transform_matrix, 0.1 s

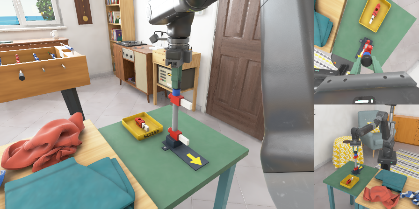R 486 -362 268, 0 0 -100, 22 -97 0, 31. Base. Camera 183 185 493, 52 -73 -44, -82 -58 -1
matrix: 0.974 0.225 0.001 0.486 0.225 -0.974 -0.001 -0.362 0.001 0.001 -1.000 0.268; gripper: 0.031
base: 0.000 0.000 0.000

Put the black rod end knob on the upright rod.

matrix: 0.966 -0.259 -0.001 0.486 -0.259 -0.966 0.000 -0.361 -0.001 0.000 -1.000 0.267; gripper: 0.000
